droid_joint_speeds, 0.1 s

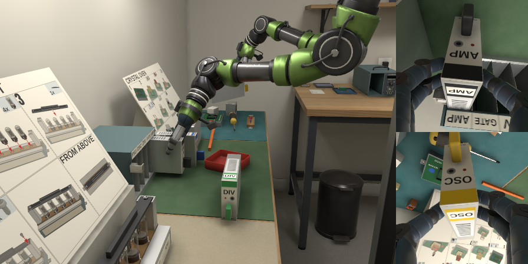R joints 42 -6 112 11 -62 -159, 450 -455 1056, 35 24 -91, -57 82 0, 28, tips 0 -24 145, 12 21 146, -12 21 146. L joints -23 11 74 -46 -80 -50, 598 108 943, 48 -4 -88, 1 100 -4, 37, tips 0 27 145, 12 -27 147, -12 -27 147. Torso joints 833. Base. Camera 364 1003 1286, 16 -94 -31, -99 -17 -2

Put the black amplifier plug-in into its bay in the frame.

[0.00, 0.00, 0.00, 0.00, 0.00, 0.00, 0.90, 0.000, 0.000, 0.000, 0.000, 0.000, 0.000, 0.000, 0.000, 0.000, 0.00, 0.00, 0.00, 0.00, 0.00, 0.00, 0.66, 0.000, 0.000, 0.000, 0.000, 0.000, 0.000, 0.000, 0.000, 0.000, 0.000, 0.000, 0.000, 0.00]
